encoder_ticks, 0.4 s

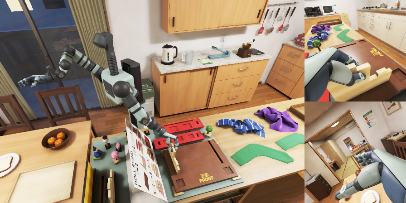R joints 147 29 63 114 70 43 81, 586 -135 458, 87 49 -8, 49 -87 8, 81, tips 13 -10 103, 18 89 104, 3 90 105, -11 90 102. L joints 143 29 -68 130 17 32 108, 112 671 132, 33 62 -71, 86 -51 -4, 8, tips 13 -25 105, 17 -45 106, 4 -46 105, -10 -45 102. Torso joints 672. Base. Camera 570 1002 942, -53 -59 -62, -73 69 -3
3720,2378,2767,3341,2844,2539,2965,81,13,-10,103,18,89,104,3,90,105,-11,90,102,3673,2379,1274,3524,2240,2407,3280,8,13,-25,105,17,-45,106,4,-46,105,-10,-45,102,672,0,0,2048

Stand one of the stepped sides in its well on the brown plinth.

3720,2378,2766,3341,2844,2539,2965,81,13,-10,103,18,89,104,3,90,105,-11,90,102,3673,2378,1274,3524,2240,2406,3280,15,13,-21,105,18,-50,106,3,-50,105,-10,-49,103,672,0,0,2048
